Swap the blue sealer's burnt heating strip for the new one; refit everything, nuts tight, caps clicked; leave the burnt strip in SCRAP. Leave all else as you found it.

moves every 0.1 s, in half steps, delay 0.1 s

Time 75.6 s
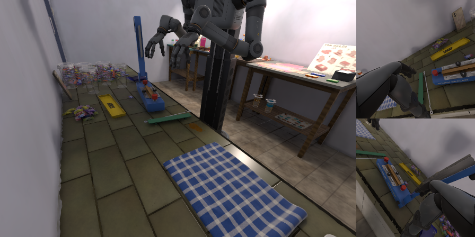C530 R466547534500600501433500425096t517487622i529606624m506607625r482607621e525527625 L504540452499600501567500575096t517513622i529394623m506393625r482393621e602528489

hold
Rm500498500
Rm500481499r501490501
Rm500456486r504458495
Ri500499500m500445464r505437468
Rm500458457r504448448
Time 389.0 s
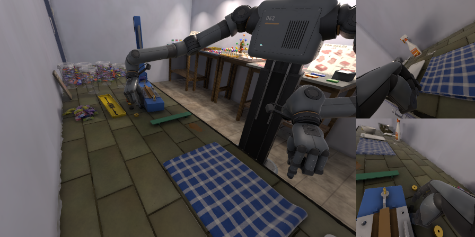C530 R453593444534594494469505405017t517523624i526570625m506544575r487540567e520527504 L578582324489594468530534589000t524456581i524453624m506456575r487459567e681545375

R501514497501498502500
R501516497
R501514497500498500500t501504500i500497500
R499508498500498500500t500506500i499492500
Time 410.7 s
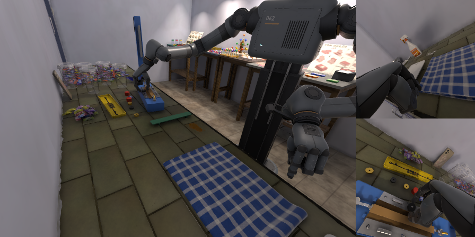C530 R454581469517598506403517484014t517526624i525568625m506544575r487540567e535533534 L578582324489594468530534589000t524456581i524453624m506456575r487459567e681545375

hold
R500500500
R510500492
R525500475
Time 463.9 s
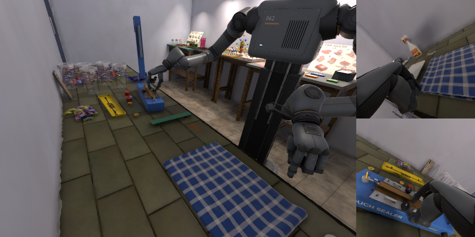C530 R465581478484598493403483484013t517525624i525565624m506544575r487540567e561543547 L578582324489594468530534589000t524456581i524453624m506456575r487459567e681545375

R538504450
R537508490t506505500
R513508542t501502500 L502500499
R483508571i500498500
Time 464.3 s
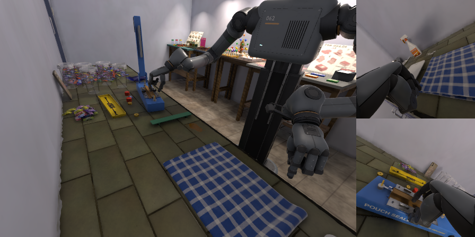C530 R471582470483598493403482484016t517525624i526569625m506544575r487540567e562544546 L578582323489594468530534589000t524456581i524453624m506456575r487459567e681545375

R464498549
R464494508t500499500 L498500501
R489492457
R519498428
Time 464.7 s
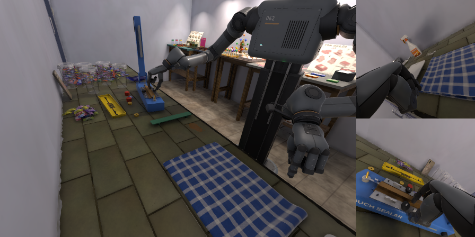C530 R466582479484598493403483484012t517525624i525563624m506544575r487540567e562541549 L578582324489594468530534589000t524456581i524453624m506456575r487459567e682545375

R536504449t501501500e500514483
R532508489t504504499i500501500
R509510544
R485508571
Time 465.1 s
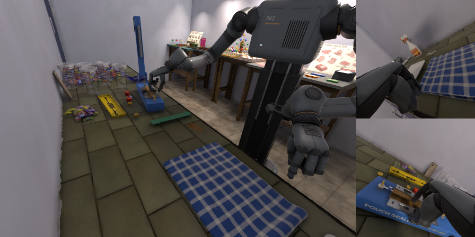C530 R471582471483598493403482483015t517525623i526570625m506544575r487540567e563543548 L578582323489594468530534589000t524456581i524453624m506456575r487459567e681545375

R482502535i500498500
R490494485
R497490471t500500501i500499500
hold
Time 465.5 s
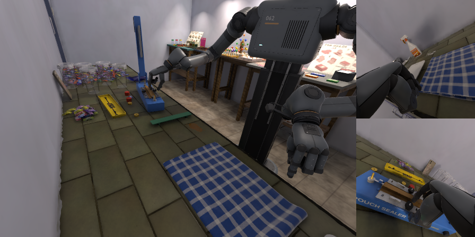C530 R468582475484598493403483484013t517525623i525566625m506544575r487540567e562543548 L578582324489594468530534589000t524456581i524453624m506456575r487459567e681545375

hold
hold
hold
hold
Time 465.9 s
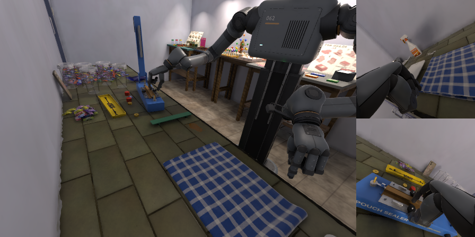C530 R468581474484598493403483484014t517525624i525567625m506544575r487540567e562543548 L578582324489594468530534589000t524456581i524453624m506456575r487459567e681545375

hold
R500500500502488499500t500498499i500502500
R498500501503472497500
R498500501505456496500t500498500i500502500
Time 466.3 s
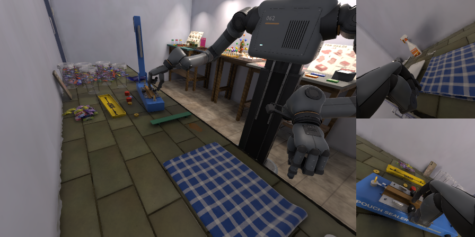C530 R468581474485599493404484477015t517525624i525568625m506544575r487540567e560540550 L578582324489594468530534589000t524456581i524453624m506456575r487459567e681545375

R497500499507446495500
R497498499507440495500e449406540
R497498499507438495500
R497500499508438493500
